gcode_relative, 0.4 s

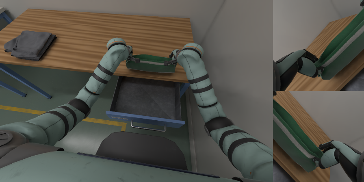R 571 -121 927, 14 1 -99, 99 4 14, 2, tips 16 35 102, 26 48 105, 4 51 105. L 568 119 927, 15 -1 -99, -99 2 -15, 1, tips 15 -36 103, 18 -50 106, 4 -48 105. Base. Head 8 55. Camera 112 10 1384, 49 8 -87, 14 -99 -1

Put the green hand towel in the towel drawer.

T1 G91 G1 X-25.6 Y0.3 Z13.9 A0.0 B0.0 C0.0 S0.0
T2 G91 G1 X-23.9 Y0.2 Z13.9 A0.4 B-0.1 C0.0 S0.0
